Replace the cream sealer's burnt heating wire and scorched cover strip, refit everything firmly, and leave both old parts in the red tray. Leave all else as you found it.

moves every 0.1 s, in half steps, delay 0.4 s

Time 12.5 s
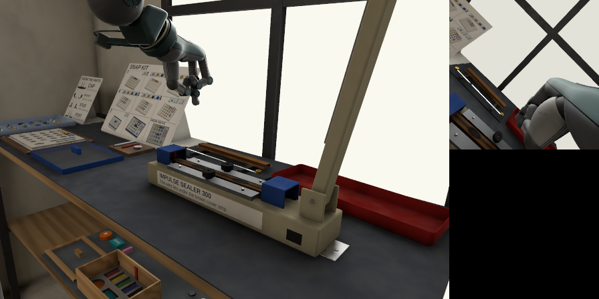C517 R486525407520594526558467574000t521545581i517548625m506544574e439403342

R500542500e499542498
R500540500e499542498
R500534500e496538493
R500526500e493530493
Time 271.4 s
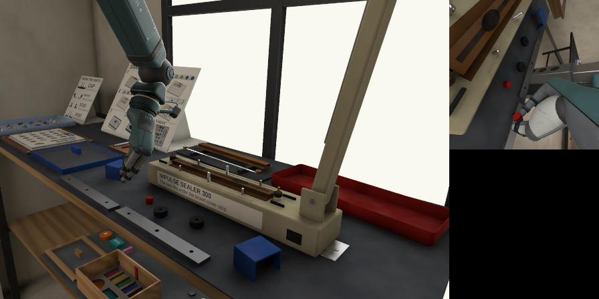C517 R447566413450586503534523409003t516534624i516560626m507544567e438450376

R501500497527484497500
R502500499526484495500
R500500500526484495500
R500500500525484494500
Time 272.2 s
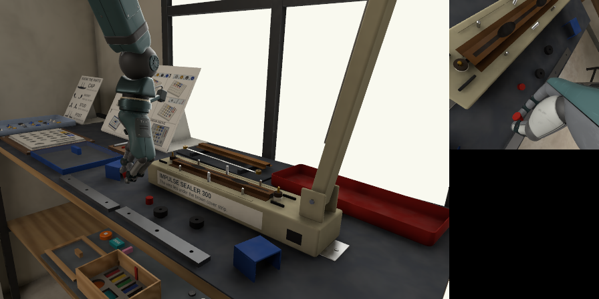C517 R448566413450583525554553435003t516534624i516560626m507544568e436436366

R500500500522484490500
R502500499521484489500
R502502499523484488500
R502502499523484488500
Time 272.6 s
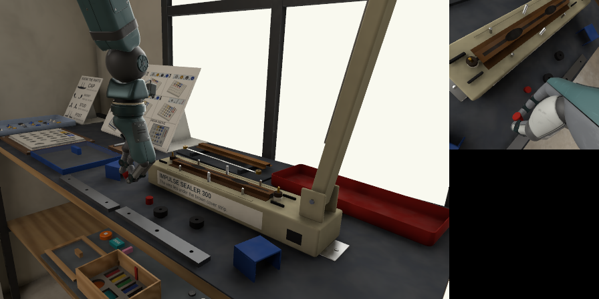C517 R448566413451580534565560453003t516534624i516560626m507544568e435432362

R500500500522484486500
R500500500522484486500
R501500497522484483500
R501502497522484483500
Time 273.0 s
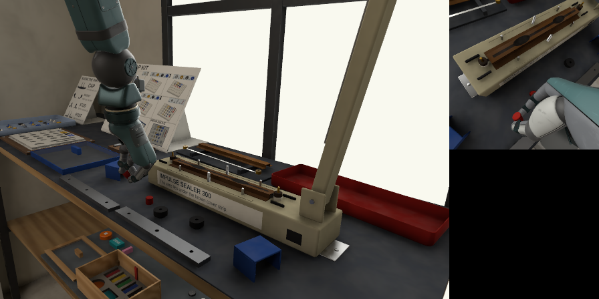C517 R448566413452578541574561471003t516534624i516560626m507544568e435430359

R500502500521484484500t501507498
R500502500520484483500
R500502500520486483500
R499502498520486483500
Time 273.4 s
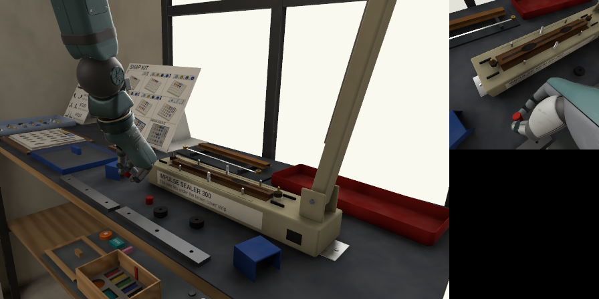C517 R449566413455575548583555491003t516534624i516560626m507544568e435429359

R500500500520486480500
R499502498520486480500
R500502500520488480500
R500502500519488481500t501508498i501493498
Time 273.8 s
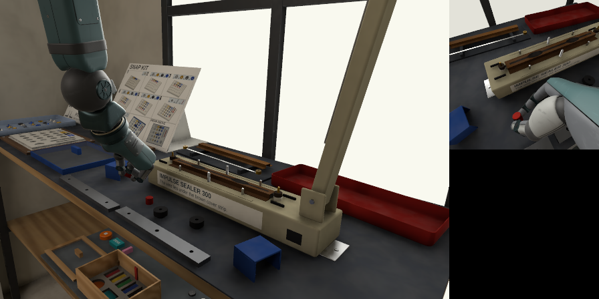C517 R449566414459573554589544508003t516535624i516560626m507544568e436431361

R500502500518488479500t501509498i501492498m500500499
R499502498518488479500t500508498i500493498
R499504498518490479500t500506499i501494499
R500510500518492479500
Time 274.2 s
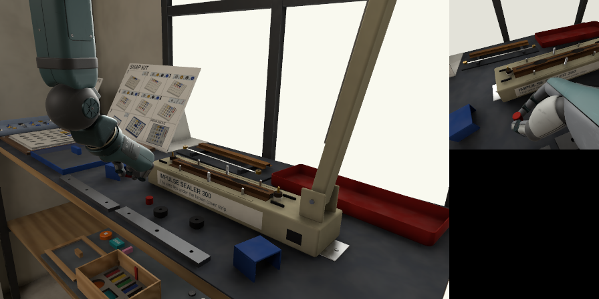C517 R449567414464571560593528523003t516535624i516560626m507544568e438436365

R498522501514494484500t500507498i501493498
R498536501507496493500t500506498
R498538501
R500532500502500499500i501494499m500500501
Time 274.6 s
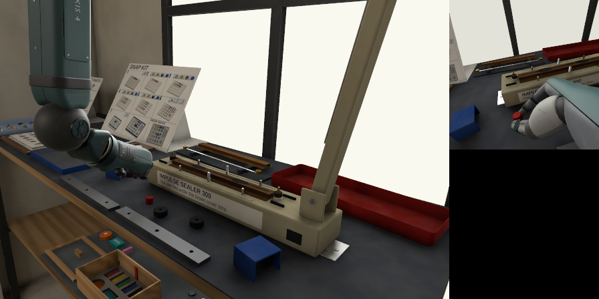C517 R449567414469568566594510533002t516535625i515561626m507544567e440442370

R500522500
R502516499
R500512500
hold
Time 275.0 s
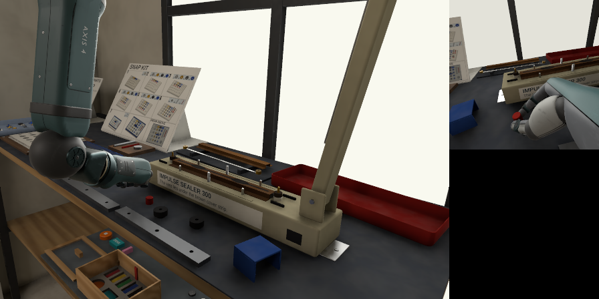C517 R449573414472566569593501536003t516535625i515560626m507544567e443453376

hold
R500502500t500505498i501495498
Rt500502500i500498500
Rt500499500i500501500
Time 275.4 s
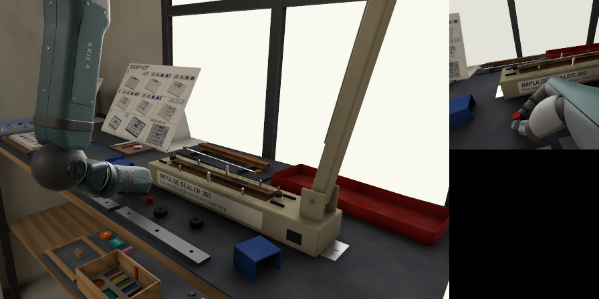C517 R449577414472566570593501536003t516535625i516561627m507544567e444457378

Rt500497500i499504500
Rt500496500i499506500
Rt499490499i499511499m500500502
Rt499490499i499511499m500499504
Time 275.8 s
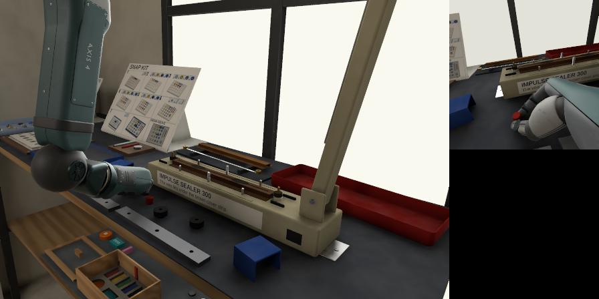C517 R449577414472566570593500536003t516534625i516560626m507544568e444458378

Rt499494500i499510499m499499505
Rt499497500
Rt499501500i499501500m499500503
Rt499505500i500497500m500500501
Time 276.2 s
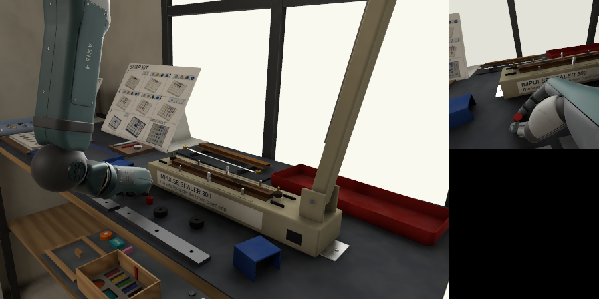C517 R449577414472566570593500536010t516529625i516564626m507544568e444457378

Rt500509498i501493499m500500498
Rt500510498i501491499m500500497
Rm500500497
Rt500503500m500500497
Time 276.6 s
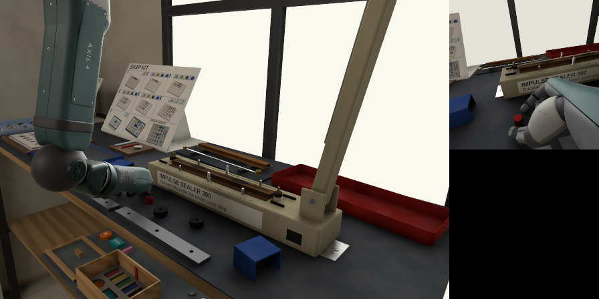C517 R449577414472566570593501536019t516524624i515572625m506543573e444457378

Rt499492502i499504501m500500502
Rm500500502
Ri499504501
R500494500t499494501m500500502
